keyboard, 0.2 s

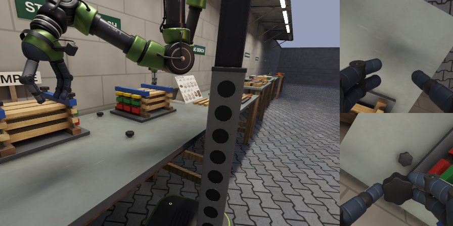R -124 174 1478, 0 100 0, 16 0 -99, 30, tips 0 -24 144, 12 23 146, -12 24 146. L -301 95 450, 0 100 0, -25 0 -97, 37, tips 0 28 145, 12 -26 146, -12 -27 147. Base. Camera 354, 1 28 96, 100 -4 0

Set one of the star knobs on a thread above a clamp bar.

R> a26 r32 s35 k1 q6 x15
